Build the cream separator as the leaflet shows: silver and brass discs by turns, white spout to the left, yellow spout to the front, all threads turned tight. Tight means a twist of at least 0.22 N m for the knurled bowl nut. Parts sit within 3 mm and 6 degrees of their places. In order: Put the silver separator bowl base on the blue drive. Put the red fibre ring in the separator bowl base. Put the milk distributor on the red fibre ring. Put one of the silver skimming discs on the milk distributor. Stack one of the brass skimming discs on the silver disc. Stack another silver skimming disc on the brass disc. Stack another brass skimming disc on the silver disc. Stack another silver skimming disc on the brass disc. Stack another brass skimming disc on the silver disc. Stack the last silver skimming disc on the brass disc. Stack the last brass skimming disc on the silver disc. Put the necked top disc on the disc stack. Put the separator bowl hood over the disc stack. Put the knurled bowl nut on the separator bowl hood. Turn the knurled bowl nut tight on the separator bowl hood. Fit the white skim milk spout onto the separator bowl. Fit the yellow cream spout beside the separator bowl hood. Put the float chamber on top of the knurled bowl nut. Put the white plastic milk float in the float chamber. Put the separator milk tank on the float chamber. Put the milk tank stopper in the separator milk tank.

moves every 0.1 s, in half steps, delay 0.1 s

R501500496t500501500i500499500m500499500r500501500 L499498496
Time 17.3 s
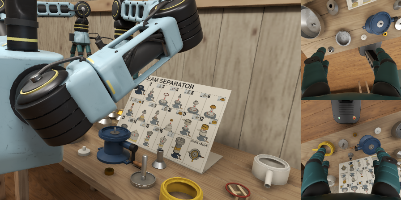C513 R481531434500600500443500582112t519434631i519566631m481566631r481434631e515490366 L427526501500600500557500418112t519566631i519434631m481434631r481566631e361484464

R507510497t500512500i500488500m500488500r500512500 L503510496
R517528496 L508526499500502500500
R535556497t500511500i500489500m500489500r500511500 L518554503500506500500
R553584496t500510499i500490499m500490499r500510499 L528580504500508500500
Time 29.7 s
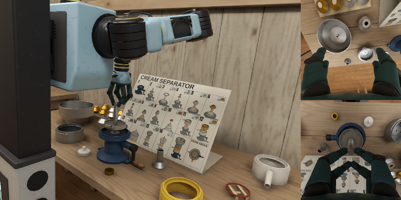C513 R475561477500600500420500561013t519486631i519515631m481506628r481494628e539482442 L416545556500600500568500426112t519566631i519434631m481434631r481566631e355465516

hold
hold
hold
R501498496
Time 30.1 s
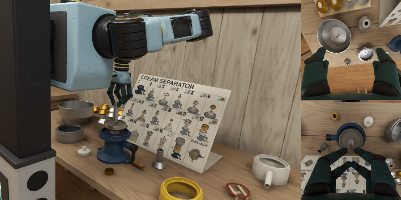C513 R476561478500600500420500561013t519486631i519515631m481506628r481494628e539482442 L416545556500600500568500426112t519566631i519434631m481434631r481566631e355465516

R501500494
R501510494
R501520494
R501530496
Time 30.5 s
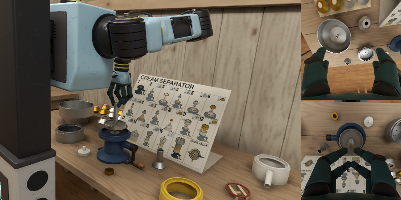C513 R476561477500600500420500561013t519486631i519515631m481506628r481494628e539482442 L416545556500600500568500426112t519566631i519434631m481434631r481566631e355465516

R500532498
R500526498
R500516498
hold
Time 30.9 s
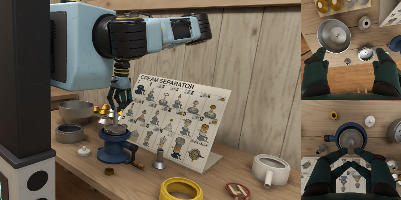C513 R476566477500600500420500560013t519486631i519515631m481506628r481494628e539485443 L416545556500600500568500426112t519566631i519434631m481434631r481566631e355465516

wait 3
R501500496t500506498i500490496m500496498r500504498
Rt500500501i500500499m500501500r500501500
Rt500498500i500502500m500502500r500498500
Rt500496500i500504500m500504500r500496500
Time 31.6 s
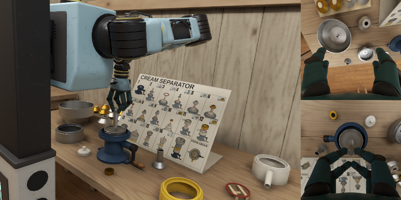C513 R476568477500600500420500561014t519485631i519516631m481507628r481494628e539485443 L416545556500600500568500426112t519566631i519434631m481434631r481566631e355465516

Rt500489499i500510500m500512501r500486501
Rt500478500i500524500m500526503r500473503
Rt500469500i500531500m500537503r500462503
R498498498t500473500i500527500m500535502r500465502
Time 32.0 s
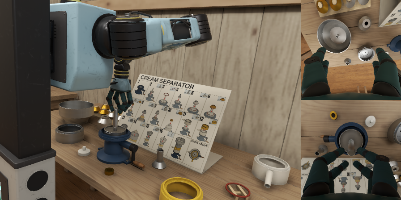C513 R476568477500600500420500561035t519474631i519526631m481517629r481482629e539485443 L416545556500600500568500426112t519566631i519434631m481434631r481566631e355465516

hold
hold
hold
Rt500499500
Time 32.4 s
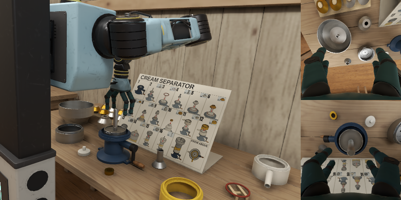C513 R475567477500600500420500561087t519448631i519551631m481550631r481449631e539485443 L416545556500600500568500426112t519566631i519434631m481434631r481566631e355465516

R501488496
R501468496m500501500r500499500
R516448490
R544434476e532464444
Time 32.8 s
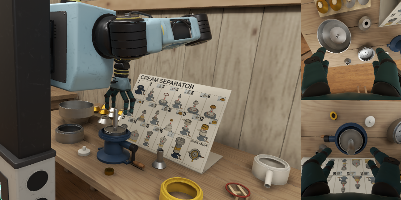C513 R475566477500600500420500561089t519447631i519552631m481552631r481448631e539484443 L416545556500600500568500426112t519566631i519434631m481434631r481566631e355465516

R581446459e554468409
R613472444
R635504433
R644526426
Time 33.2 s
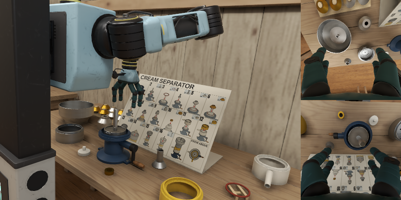C513 R486557472499600501420499561089t519447631i519553631m481553631r481447631e547480430 L416545556500600500568500426112t519566631i519434631m481434631r481566631e355465516

R646540424e548532337
R644548426498502498500
R644554426
R642558426
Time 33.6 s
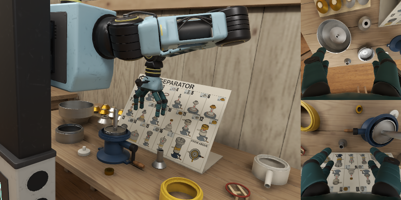C513 R510562461499600501420499561089t519447631i519553631m481553631r481447631e556485404 L416545555500600500568500426112t519566631i519434631m481434631r481566631e355465516

R642562426
R642564426
R642566426e471552393 Le502500502
R642566426
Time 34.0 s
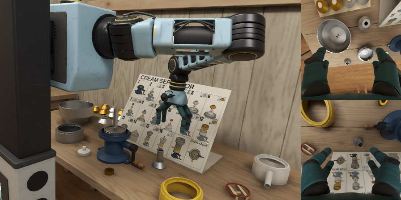C513 R533572450499600501421498561089t519447631i519553631m481553631r481447631e555493381 L416545555500600500568500426112t519566631i519434631m481434631r481566631e355465516

R642568426499502496500
R642568426
R640572427
R640574427
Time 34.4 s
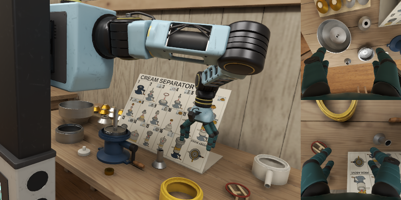C513 R555583440499600501421499561089t519447631i519553631m481553631r481447631e551499368 L416545555500600500568500426112t519566631i519434631m481434631r481566631e355465516

R635576431
R629578434
R612576441
R586572454
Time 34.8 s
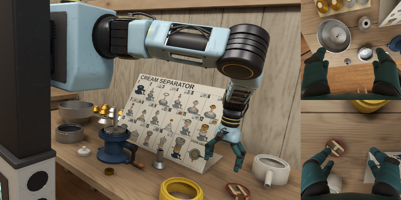C513 R577595429499600500421499562089t519447631i519553631m481553631r481447631e551501369 L416545555500600500568500426112t519566631i519434631m481434631r481566631e355465516

R557556468
R531538482
R514520490
R505508495500502498500
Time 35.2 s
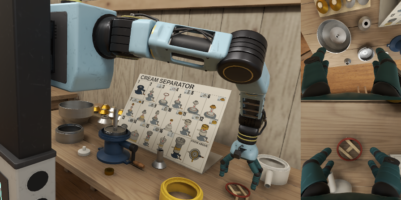C513 R588604423499600500421499562089t519447631i519553631m481553631r481447631e553503374 L416545555500600500568500426112t519566631i519434631m481434631r481566631e355465516

hold
hold
R498500500
hold
hold
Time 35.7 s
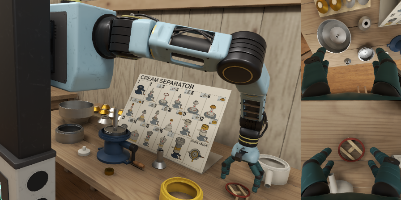C513 R590606423500600500422500562089t519447631i519553631m481553631r481447631e553504375 L416545555500600500568500426112t519566631i519434631m481434631r481566631e355465516

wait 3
R498498500
hold
hold
R496512499
R496526499
R496540499
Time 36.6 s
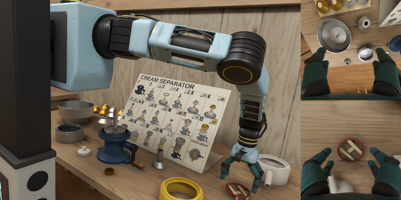C513 R589606423500600500422500562089t519447631i519553631m481553631r481447631e553504375 L416545555500600500568500426112t519566631i519434631m481434631r481566631e355465516

R498546500
R498538500
R498524498
hold
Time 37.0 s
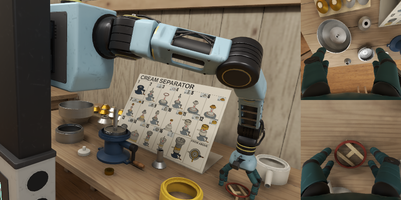C513 R589613423500600500422500562089t519447631i519553631m481553631r481447631e554506379 L416545555500600500568500426112t519566631i519434631m481434631r481566631e355465516

hold
hold
hold
Rt500512500i500489500m500489500r500511500
hold
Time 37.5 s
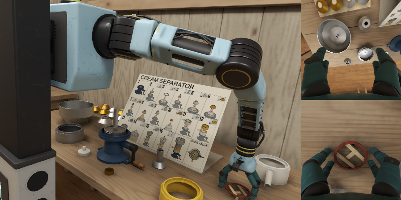C513 R589615423500600500422500562089t519447631i519552631m481553631r481447631e554507379 L416545555500600500568500426112t519566631i519434631m481434631r481566631e355465516

Rt500511500i500489500m500489500r500511500
Rt500502500i500497500m500496500r500503500
Rt500505500i500493500m500492500r500507500
Rt500506500i500491500m500490500r500509500
R498490500
R498472500m500490500
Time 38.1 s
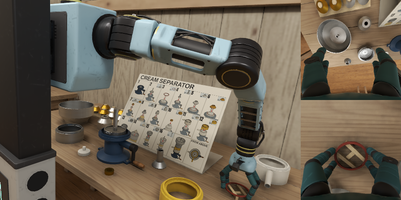C513 R589615423500600500422500562070t519457631i519544631m481545631r481456631e554507379 L416545555500600500568500426112t519566631i519434631m481434631r481566631e355465516

R483448508
R457430518
R427420530
R399414542
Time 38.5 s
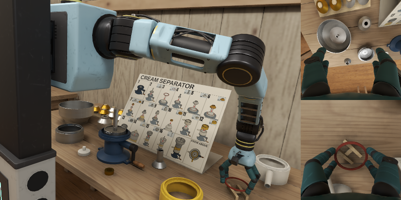C513 R588610424500600500422500562070t519457631i519543631m481544631r481456631e553504375 L416545555500600500568500426112t519566631i519434631m481434631r481566631e355465516

R379414551
R368416558
R364418561
R360422560
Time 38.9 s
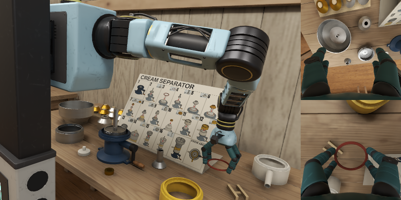C513 R569595432501600501422500562070t519457631i519543631m481544631r481456631e550501368 L416545555500600500568500426112t519566631i519434631m481434631r481566631e355465516

R358424560
R358426560
R358428560
R356430560e530486583
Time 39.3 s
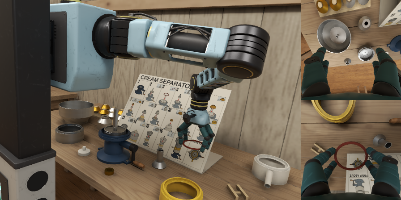C513 R547582442501600500422501562070t519457631i519543631m481544631r481456631e551500370 L416545555500600500568500426112t519566631i519434631m481434631r481566631e355465516

R354432560e531480606
R354434560
R354436560
R354438560
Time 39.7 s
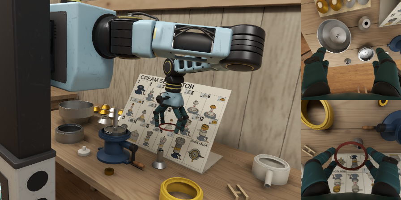C513 R527572451501600500422501563070t519457631i519543631m481544631r481456631e556498385 L416545555500600501568500426112t519566631i519434631m481434631r481566631e355465516

R352440561e489474670
R350444561e470470678
R347452563e452472677
R345464562
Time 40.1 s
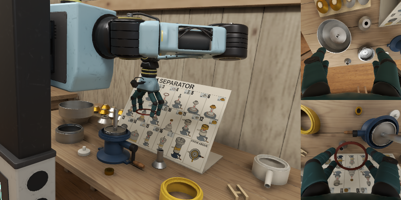C513 R504562461501600500422501563070t519457631i519543631m481544631r481456631e556494412 L416545555500600500568500426112t519566631i519434631m481434631r481566631e355465516

R358488556
R383522544
R419554529
R456576514
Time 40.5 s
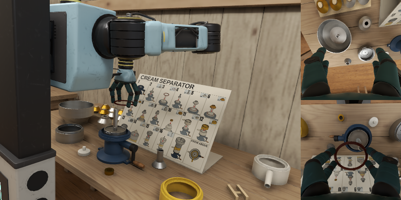C513 R481558471502600500422501562070t519457631i519543631m481544631r481456631e545492437 L416545556500600500568500426112t519566631i519434631m481434631r481566631e355465516

R481584503
R492584499
R496570497e491532509
R498546498
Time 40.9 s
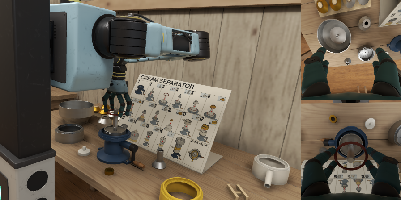C513 R473571474501600500422501562070t519457631i519543631m481544631r481456631e540499443 L416545555500600500568500426112t519566631i519434631m481434631r481566631e355465516

hold
R501508496
hold
hold
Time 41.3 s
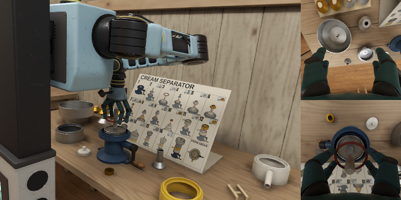C513 R473577474500600500422500562070t519457631i519543631m481544631r481456631e540501444 L416545556500600500568500426112t519566631i519434631m481434631r481566631e355465516

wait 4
R501500496
hold
hold
R501502494
R499504492
R499514492
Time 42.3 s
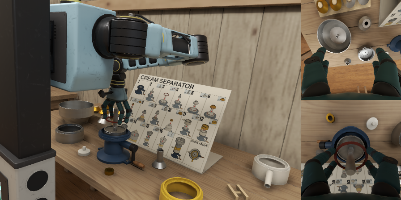C513 R473577474500600500422500562070t519457631i519543631m481544631r481456631e540501444 L416545556500600500568500426112t519566631i519434631m481434631r481566631e355465516

R499524494
R501534496
R500538498500500500500
R500530498
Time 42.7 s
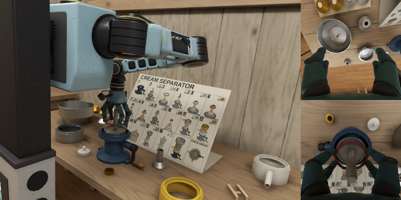C513 R473580473500600500422500562070t519457631i519543631m481544631r481456631e540503444 L416545556500600500568500426112t519566631i519434631m481434631r481566631e355465516

R500520498
R500510498
hold
hold
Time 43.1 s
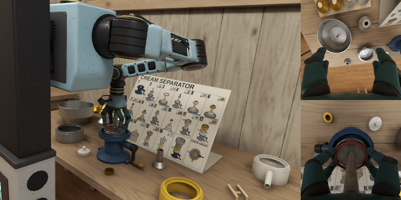C513 R473585474500600500422500562070t519457631i519543631m481544631r481456631e539506444 L416545556500600500568500426112t519566631i519434631m481434631r481566631e355465516

hold
Rt500504500i501494500m501493500r501507500
Rt500501500i500498500m500498500r500502500
Rt500499500i500501500m500501500r500499500
Rt500497500i500503500m500503500r500497500
Rt500495500i500505500m500505500r500495500
Rt500493500i500506500m500506500r500493500
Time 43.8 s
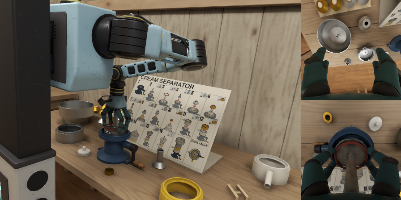C513 R473585474500600500422500562074t519455631i519545631m481546631r481454631e539506444 L416545556500600500568500426112t519566631i519434631m481434631r481566631e355465516

Rt500495500i500504500m500503500r500496500
hold
R501494496
R501478496
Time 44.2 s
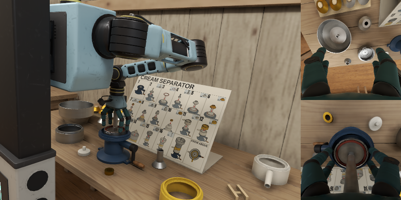C513 R473585474500600500422500562083t519450631i519550631m481550631r481450631e539506444 L416545556500600500568500426112t519566631i519434631m481434631r481566631e355465516

R501454496
R500426498
R500404498
R500390498e509442493 Le504500503
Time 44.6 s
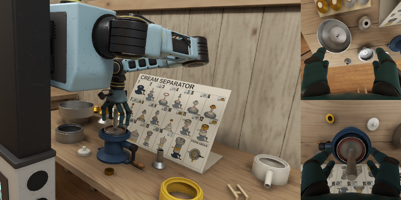C513 R473577474500600500422500562084t519450631i519550631m481550631r481450631e540503443 L416545556500600500568500426112t519566631i519434631m481434631r481566631e355465516

R500390498e505440493
R501420496
R501454496
hold
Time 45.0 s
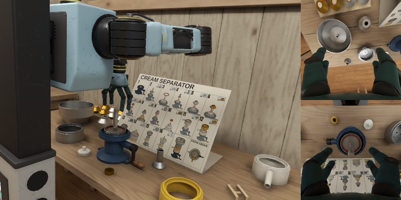C513 R473562474500600501422500562084t519450631i519550631m481550631r481450631e541494442 L416545556500600500568500426112t519566631i519434631m481434631r481566631e355465516

hold
hold
hold
R538482491t500512500i500489500m500489500r500511500
R579472485
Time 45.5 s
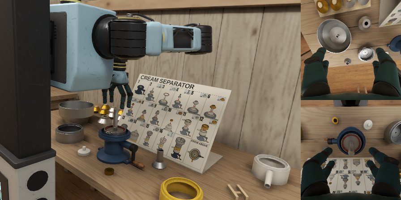C513 R473560473500600500422500562084t519450631i519550631m481550631r481450631e541493442 L416545556500600500568500426112t519566631i519434631m481434631r481566631e355465516

R618492479t500512500i500489500m500489500r500511500
R637528473t500512500i500489500m500489500r500511500
R643562472t500511500i500489500m500488500r500511500
R641584472t500505500i500490500m500490500r500511500
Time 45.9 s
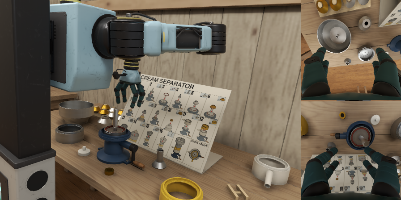C513 R485558472500600501422499562061t519462631i519539631m481540631r481460631e551493427 L416545556500600500568500426112t519566631i519434631m481434631r481566631e355465516

R637598473t500504500i500495500m500495500r500505500e527534395
R631608475i500498499m500498499r500502499
R617616477t500507499i500493498m500493498r500506498
R600620478t500502499i500496499m500496499r500504499
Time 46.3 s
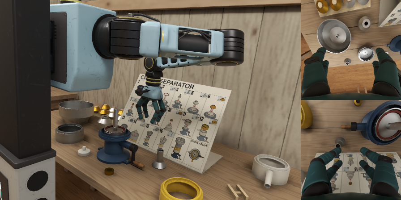C513 R508571468499600500422499562043t519470631i519530632m481530631r481470632e556499409 L416545556500600500568500426112t519566631i519434631m481434631r481566631e355465516

R571612482t500499500i500499500m500499500r500501500
R546594487i500502501m500502501
R523564491t500498501
R509538495
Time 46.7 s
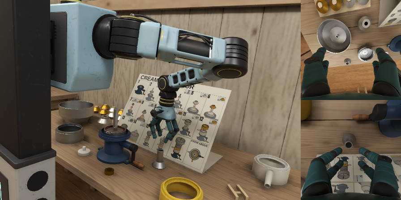C513 R523590466499600500422500562037t519473631i519526630m481526630r481473630e557505404 L416545555500600500568500426112t519566631i519434631m481434631r481566631e355465516

hold
hold
R500502498
hold
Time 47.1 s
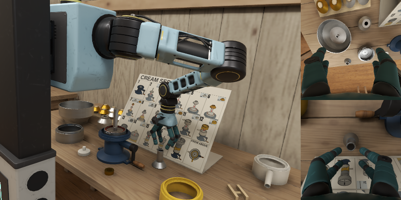C513 R525596465500600500422500562040t519471631i519528631m481528631r481472631e556507404 L416545555500600500568500426112t519566631i519434631m481434631r481566631e355465516

hold
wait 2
R498512498
R498526498
R498540498e495514518
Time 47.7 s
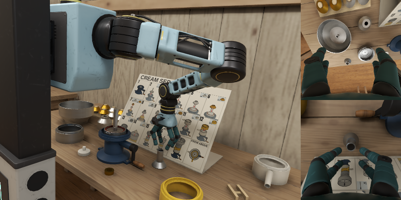C513 R525597465500600500422500562040t519471631i519528631m481528631r481472631e556507404 L416545555500600500568500426112t519566631i519434631m481434631r481566631e355465516

R501544496e495514518
R501536496
R500524498
hold
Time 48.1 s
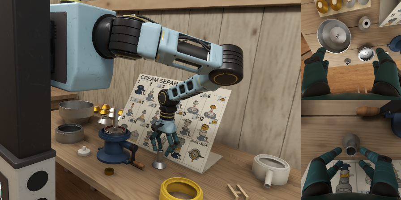C513 R525604465500600500422500562040t519471631i519528631m481528631r481472631e556510406 L416545556500600500568500426112t519566631i519434631m481434631r481566631e355465516

hold
hold
hold
R500500498500498500500t500507500i500494500m500494500r500505500
Rt500506500i500496500m500496500r500504500
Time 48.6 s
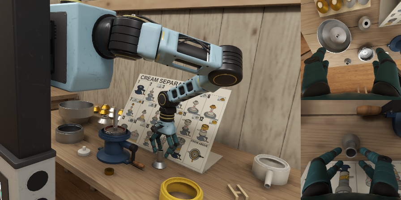C513 R525605465500600500422500562040t519472631i519528631m481528631r481472631e556510407 L416545555500600500568500426112t519566631i519434631m481434631r481566631e355465516

Rt500505499i500492499m500492499r500507499
Rt500505500i500495500m500496500r500504501
R498498498t500506500i500495500m500495500r500504500
Ri500496500m500496500r500504500
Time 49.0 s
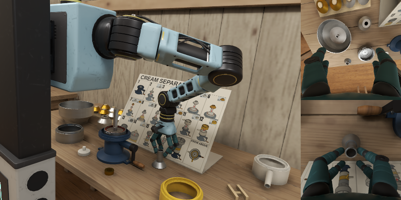C513 R525605465500600500421500562026t519479631i519521631m481521631r481478631e556510407 L416545555500600500568500426112t519566631i519434631m481434631r481566631e355465516

Rt500501500i500499500m500495500r500505500
R500496498t500503499i500495499m500497499r500503499
R500480498t500508497i500488496m500491497r500509497
R498458498500502500500t500513495i500481493m500485494r500515494
